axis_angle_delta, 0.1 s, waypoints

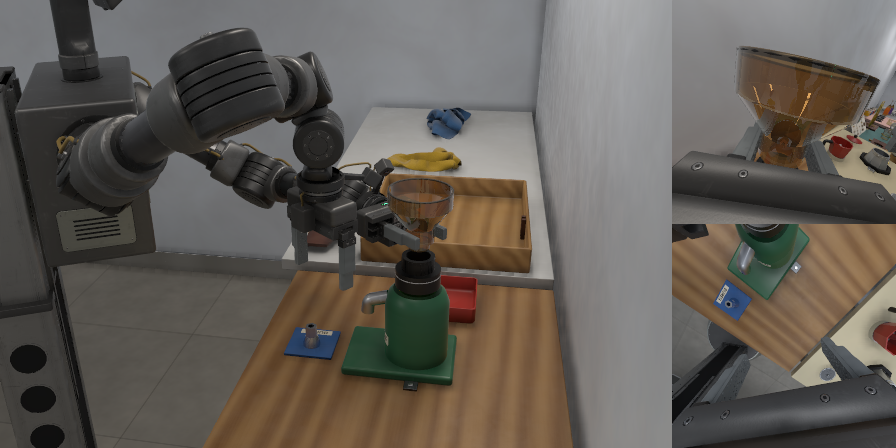R 374 -367 1033, -1 0 -100, 40 -92 0, 99. L 564 -319 1034, 35 -94 0, -94 -35 0, 50. Base. Camera 134 -1313 1553, 24 88 -42, 96 -28 -2

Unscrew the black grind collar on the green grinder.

right position: -0.1 0.0 0.1
left position: -0.3 2.2 1.9; rotation: 0.90 0.30 -0.33 0.4; gripper: 4.0
base: 0.0 0.0 0.0
